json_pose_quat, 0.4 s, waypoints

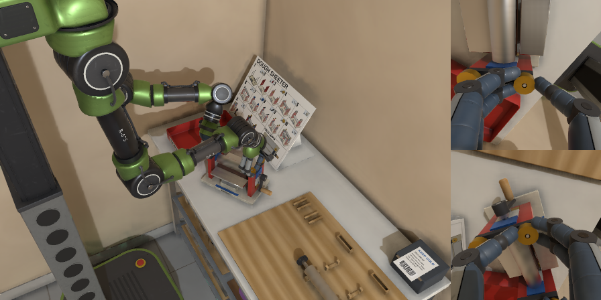R 546 -184 150, 0 0 -100, -98 -20 0, 16, tips 0 -17 145, 12 15 146, -12 18 146. L 469 -25 150, 0 0 -100, -92 -39 0, 17, tips 0 18 145, 12 -15 146, -12 -17 146. Base. Camera -94 -996 1223, 39 61 -69, 84 -55 0
{"right": {"position": [0.546, -0.184, 0.150], "rotation": [0.001, 0.775, -0.632, 0.000], "gripper": 0.016, "thumb": [0.000, -0.017, 0.145], "index": [0.012, 0.015, 0.146], "middle": [-0.012, 0.018, 0.146]}, "left": {"position": [0.469, -0.025, 0.150], "rotation": [0.002, 0.833, -0.553, 0.000], "gripper": 0.017, "thumb": [0.000, 0.018, 0.145], "index": [0.012, -0.015, 0.146], "middle": [-0.012, -0.017, 0.146]}, "base": [0.000, 0.000, 0.000]}

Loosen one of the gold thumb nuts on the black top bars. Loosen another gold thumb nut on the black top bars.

{"right": {"position": [0.545, -0.183, 0.151], "rotation": [0.000, 0.936, -0.351, 0.000], "gripper": 0.002, "thumb": [0.000, -0.004, 0.139], "index": [0.012, 0.004, 0.142], "middle": [-0.012, 0.008, 0.142]}, "left": {"position": [0.470, -0.025, 0.151], "rotation": [-0.002, 0.966, -0.260, -0.001], "gripper": 0.002, "thumb": [0.000, 0.005, 0.140], "index": [0.012, -0.005, 0.143], "middle": [-0.012, -0.009, 0.143]}, "base": [0.000, 0.000, -0.001]}
